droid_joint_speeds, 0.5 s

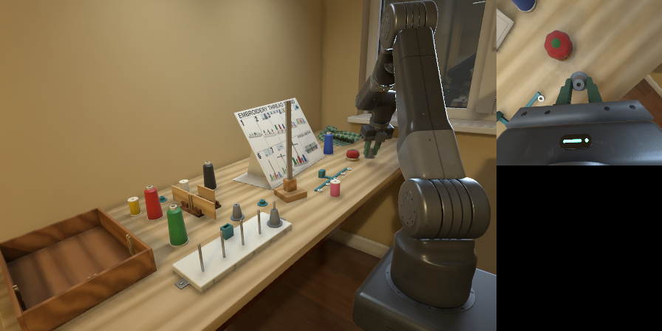R joints 52 42 76 6 42 -15, 402 -522 54, 26 -23 -94, -65 -76 0, 27. Torso joints 330. Base. Camera -32 606 419, 67 -66 -33, -72 -69 -7

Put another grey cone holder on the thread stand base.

[-0.26, -0.41, 0.51, 0.06, -0.08, -0.17, 1.00, 0.000, 0.000, 0.000, 0.000]
